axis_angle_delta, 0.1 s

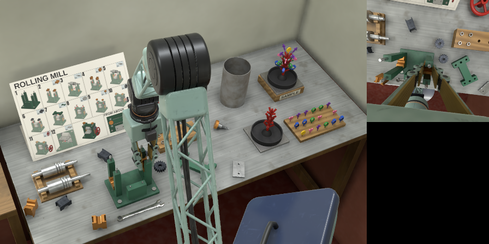R -79 -594 111, 0 1 -100, -100 4 0, 28. Base. Camera 411 469 1611, -34 -58 -74, -88 47 4

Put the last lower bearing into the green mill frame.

position: 0.0 0.0 -2.8; rotation: -0.96 0.28 0.00 0.1; gripper: 0.0
base: 0.0 0.0 0.0
